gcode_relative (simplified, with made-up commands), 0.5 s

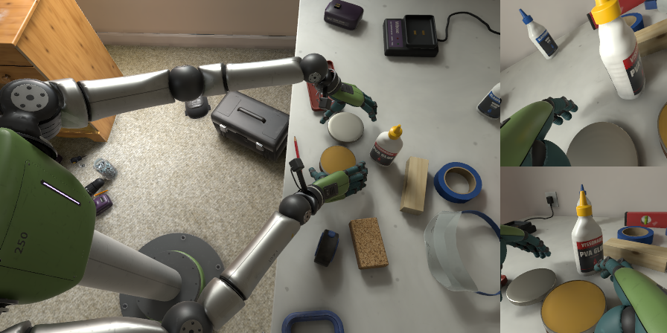R 692 215 39, 4 71 -71, 99 6 11, 96, tips 16 -3 124, 22 132 106, 4 131 109, -13 133 104, -32 125 83. L 759 370 33, 3 -15 -99, -100 -1 -3, 96, tips 13 24 116, 21 -121 116, 4 -117 118, -13 -117 116, -28 -113 96. Camera 547 -175 903, -8 42 -90, 100 -1 -9

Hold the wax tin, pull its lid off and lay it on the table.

T1 G91 G1 X-2.8 Y-46.5 Z54.4
T1 M100 (thumb) 0.2 -22.9 -15.2
T1 M100 (index) 0.0 -1.0 1.0
T1 M100 (little) 1.0 0.0 0.0
T2 G91 G1 X8.0 Y24.6 Z55.5
T2 M100 (thumb) 1.4 -0.2 0.2
T2 M100 (index) 0.0 1.7 1.0
